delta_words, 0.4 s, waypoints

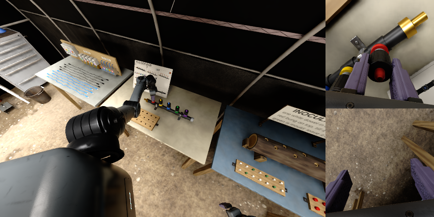R 342 794 -141, 0 100 0, -29 0 96, 94. L -95 786 680, 0 100 0, -24 0 97, 34. Base. Head 73 55. Camera 1719, 0 82 58, 100 0 0

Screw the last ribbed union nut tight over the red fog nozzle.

R right 0 L right 1 away 1 cw 51 close 5 B500500500
